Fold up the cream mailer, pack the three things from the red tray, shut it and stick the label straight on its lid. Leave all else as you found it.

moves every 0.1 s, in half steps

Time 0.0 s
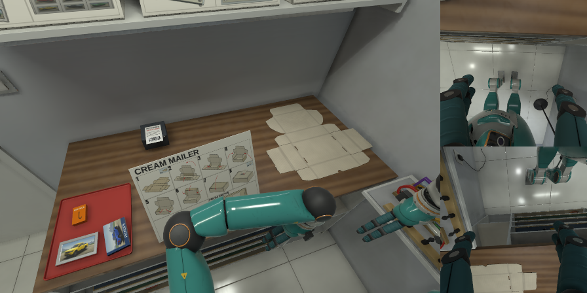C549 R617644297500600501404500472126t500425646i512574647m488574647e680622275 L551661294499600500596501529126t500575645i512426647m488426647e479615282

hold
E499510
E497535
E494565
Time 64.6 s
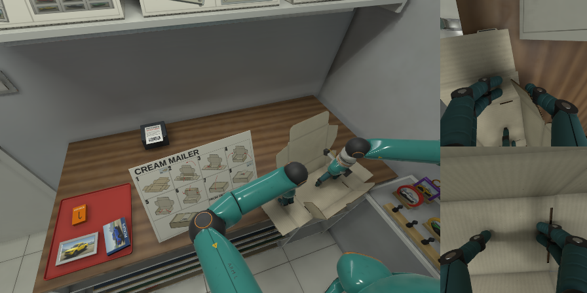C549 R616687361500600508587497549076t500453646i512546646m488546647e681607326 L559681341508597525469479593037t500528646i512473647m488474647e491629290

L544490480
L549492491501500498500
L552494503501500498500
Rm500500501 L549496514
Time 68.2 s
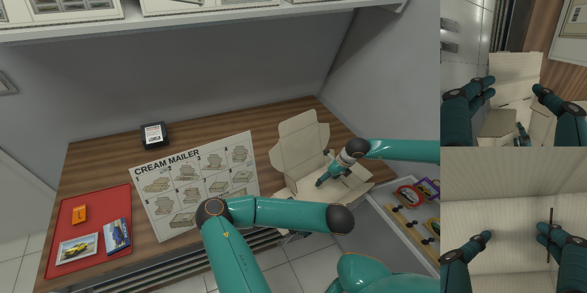C549 R616687361500600508587497549076t500453646i512546646m488547647e681607326 L562675313487591539455460579064t500541646i512460647m488460647e495620294

L481584466503492503500t500505500i500495500m500495500e498536492
L485588491501496504500e497540488
Rm500500501 L485562512e493528489
L484524525t500501500e485504491
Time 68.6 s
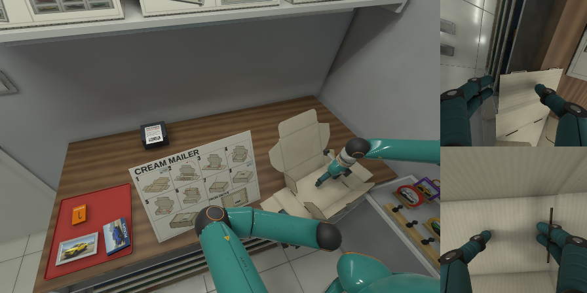C549 R616687361500600508587497549076t500453646i512546646m488547647e681607326 L558690312484590540453457577071t500545646i512457647m488457647e494627292

L483506531e484494494
L486500533e484490496
L485482520502498500500e487484497
L487456507504494499500e488474501
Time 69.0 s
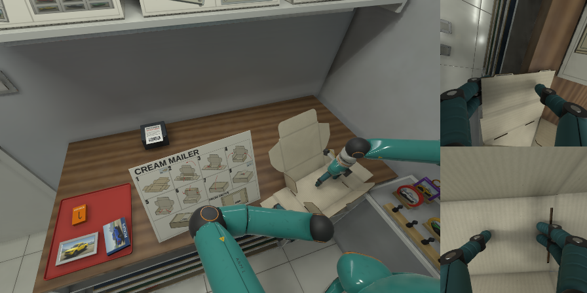C549 R616687361499600508587497549076t500453646i512546646m488547647e681607326 L555687316484590541452457576071t500545646i512457647m488456647e491625291

Rt500495500 L492440502506492499500
L499438504506492500500
L506440509506494500500
L511440512506496499500m500502500e512454513
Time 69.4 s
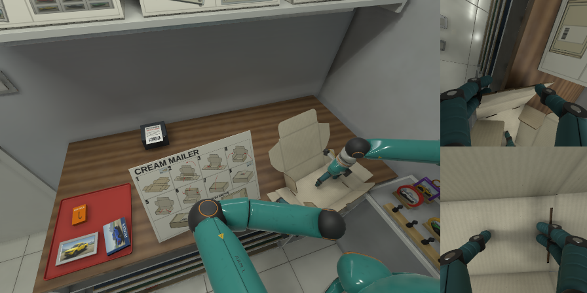C549 R616687361500600508587496549076t500453645i512546646m488546646e681607326 L555673316482588545448453572072t500545646i512457647m488454647e491619292

L517442516506496499500m500503500e519436516
L523446519506496499500m500504500e522442515
L531450523505498497500e526460514
Rt500496501 L534456526e528460513
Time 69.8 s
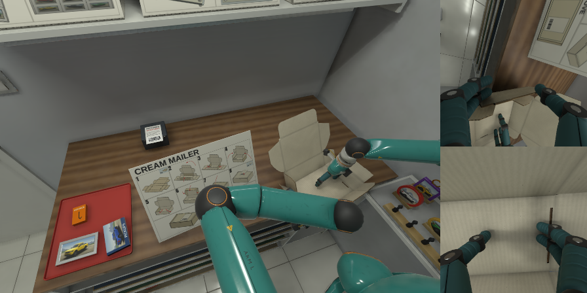C549 R616687361500600508587496549076t500453645i512546646m488546646e681607326 L561661320483586549446451568072t500545646i512457647m488455647e496607295

L537462532498500499500m500504500e535448514
L542466537495502497500e536456511
L547476539493504496500e536478511
L549482539493504496500
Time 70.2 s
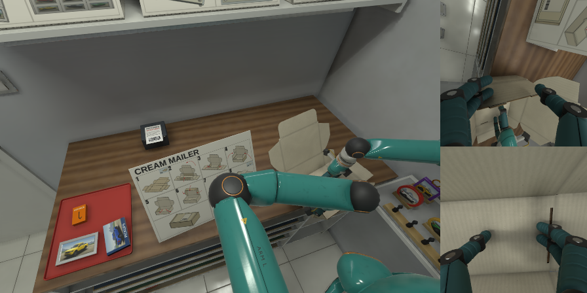C549 R616687361499600508587497549076t500453645i512546646m488546646e681607326 L570654327485588546447454571070t500545646i512457647m488458647e504599298

L551488538496502499500
L551492537498502499500t500499500i500501500
L534484526490502494500
L508472516481504490500t500498500i500502500
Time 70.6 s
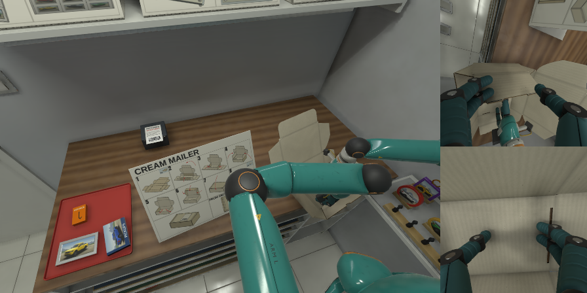C549 R616687361499600508587497549076t500453645i512546646m488546646e681607326 L579651333488591540447460575069t500544646i512457647m488459647e513598300

L495464514478506487500t500496500i500503500m500503500
L493466514476506488500t500490499i500507499m500508499
L503480520474506486500t500482497i500514498m500515498
L515496527471506485500t500476495i500519497m500519497
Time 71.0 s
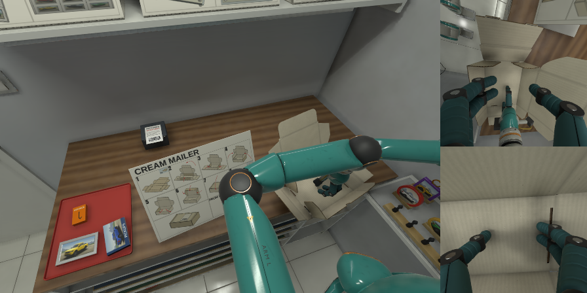C549 R616687361499600508587497549076t500453646i512546646m488546646e681607326 L579645335500597523447480583045t500531644i512467646m488469645e510597300

L523506531469506485500t500504501i500499501m500497501
L525508533471506485500t500508502i500496501m500494501
L538524536481504489500t500513503i500491502m500490502
L553548538t500503500i500498500m500497500
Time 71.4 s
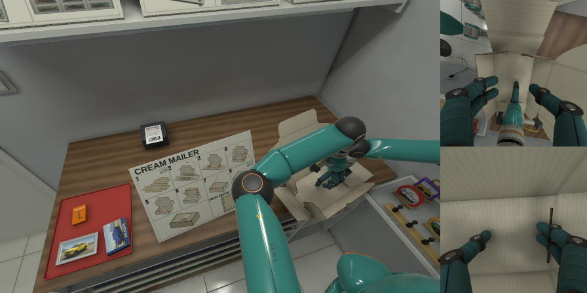C549 R616687361499600508587497549076t500453646i512546646m488547646e681607326 L587648341509599505449500586052t500535645i512466647m488466647e517601301

L547574531t500502500i500498500m500498500
L528590520t500499500i500501500m500501500
L513596511
L509598510
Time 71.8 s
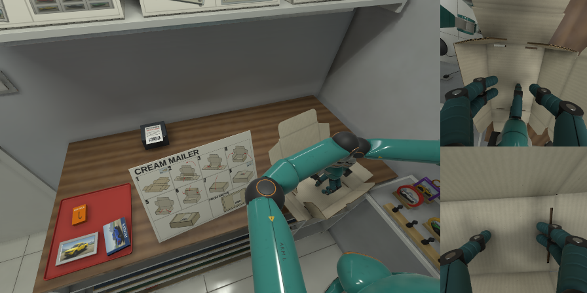C549 R616687361499600508587497549076t500453646i512546646m488546646e681607326 L593667345509599505449500586052t500535645i512466647m488466646e525610302

L509600510t500497500i500503500m500502500
L510596508t500499500i500501500m500501500
L506570507
L503538505t500501500
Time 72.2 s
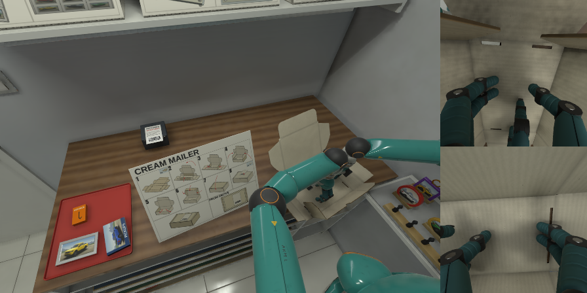C549 R616687361499600508587497549076t500453646i512546646m488546646e681607326 L594684346509599505449500586049t500534645i512467647m488467646e528620301

L499522504
L500520502
L500518502
L499522504
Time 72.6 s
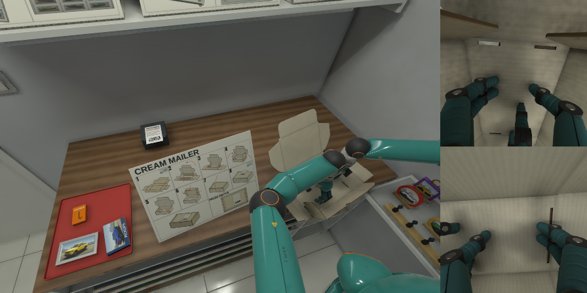C549 R616687361499600508587497549076t500453646i512546646m488547646e681607326 L595686346509599505449500586049t500534645i512468645m488467646e529621301

L499522504i500498501
Li500498502
hold
Rt500495500
R502530500 Li500497503
R511514501 Lt500500501
R521494503500498500500
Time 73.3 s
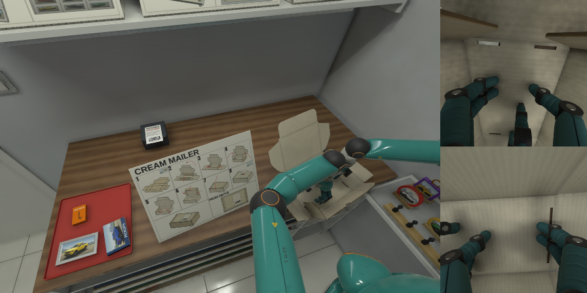C549 R617687361500600508587496549077t500451645i512546646m488545647e681607326 L595686346509599505450500586049t500534645i512468645m488467646e529621301

R528472505 Li500497503
R529454507t500503500i500498500m500499500 Li500497503
R533454508497516503500t500508500i500495500m500497499 Lt500502501
R540464510491536504500t500503500i500498500m500501499 Li500497503
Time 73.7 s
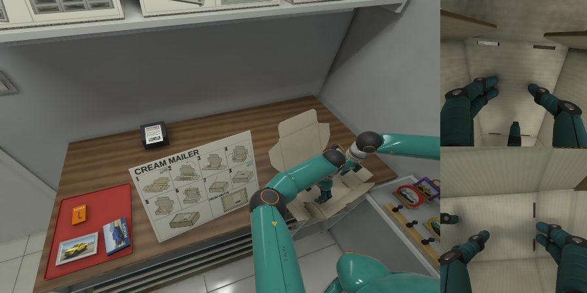C549 R623679362499600507589497546076t500452646i512544646m488545647e687602323 L594686346509599505450501586049t500533646i512467646m488467646e529621301

R543468514487548505500t500505500i500497500m500496499 Lt500503500
R542470512487552505500i500496501m500495500 Li500497503
R541476508487552507500i500496500m500495500
R540484502487550507500t500504500i500495500m500495500
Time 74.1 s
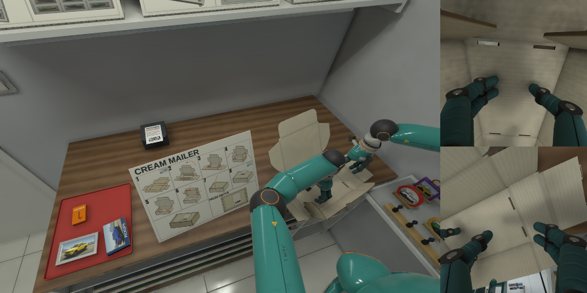C549 R632672363495600500599505509067t500456646i512540647m488541647e692599318 L594686346509599504450501586050t500534645i512467646m488467646e529621301

R541490498487550505500t500505500m500495500e523484478
R540496494487552505500i500495500m500495500 Li500496503
R537498492487552505500t500505500m500495500
R537498491487550505500t500505500i500495500m500495500 Lt500501501
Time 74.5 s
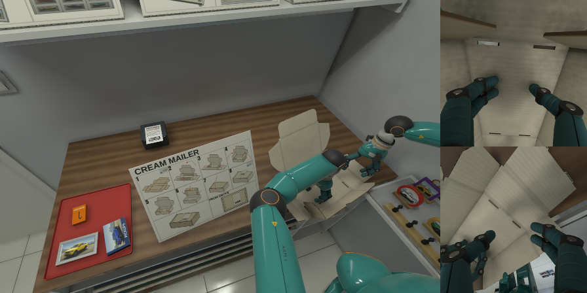C549 R640670362490599494595508470057t500461646i512535646m488536647e697596313 L594686346510599504450501586050t500535645i512467646m488467646e529621301

R537496492489550507500t500505500i500496500m500496500
R539498492489550507500t500505500i500495500m500495500
R545502484487550505500t500505500i500496500m500496500
R552506478487550505500t500506499i500496499m500496499 Lt500501500i500495503
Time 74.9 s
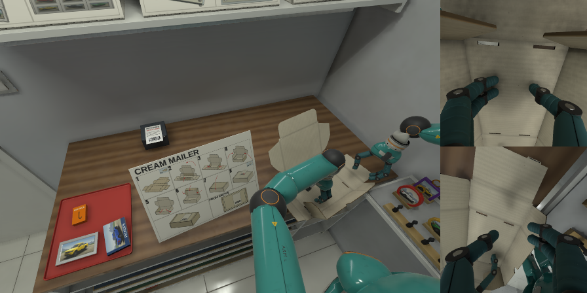C549 R649669358482598492577508436046t500467646i512530647m488531647e703594306 L594686346509599504450501586050t500535646i512467647m488467646e529621301

R555508473487552507500t500502500i500499500m500498500
R555510473489550507500t500506499i500496499m500495499
R537508484493532504500t500517495i500487497m500486497
R515504496496512501500t500502500i500499500m500499500
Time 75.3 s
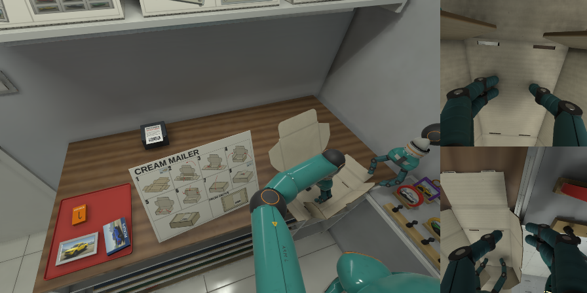C549 R659670353475597492551506414032t500476644i512525645m488524646e709590296 L594686346509599504450501586050t500535646i512467647m488467646e529621301

Ri500501501m500502501
Ri500505502
hold
hold
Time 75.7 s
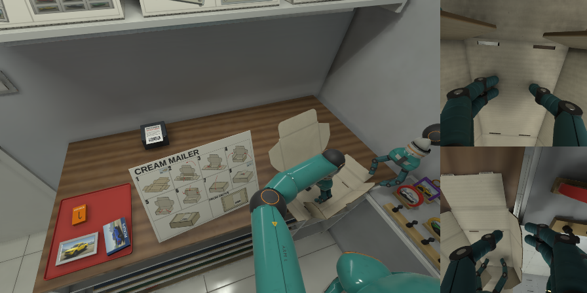C549 R660670353475597492550505414036t500473645i512526647m488526647e709590296 L594686346510599504450502586050t500535646i512467647m488467646e529621301

R499504504 Lt500500499i500494502
hold
R501504504
hold
Lt500500501
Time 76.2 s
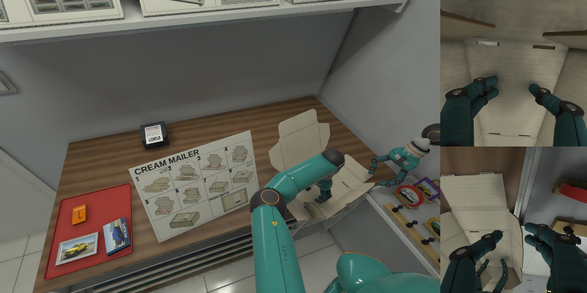C549 R660670353475597492550505414036t500473645i512526647m488526647e709590297 L594686346510599504450502586050t500534645i512467646m488467646e529621301

hold
R502508500
R503522495498502500500
R505536495
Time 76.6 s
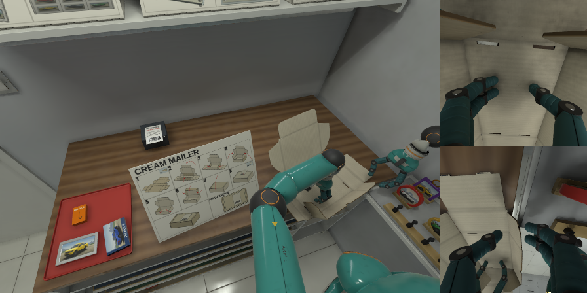C549 R660673352475596491549505413036t500473645i512526647m488526647e709591297 L594686346509599504450501586050t500534646i512467646m488467646e529621301

R504542499 Li500495503
R499538504
R491534513
R485524522
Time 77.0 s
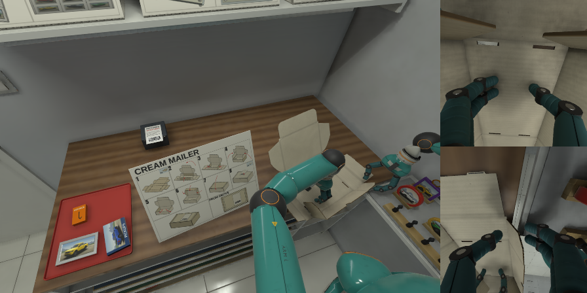C549 R659681353475596491549505413036t500473645i512526647m488526647e708594299 L594686346509599504450501586050t500534646i512467646m488467646e529621301

R478510535
R471496540502500500500e477508533
R467490540
R463490534501500498500
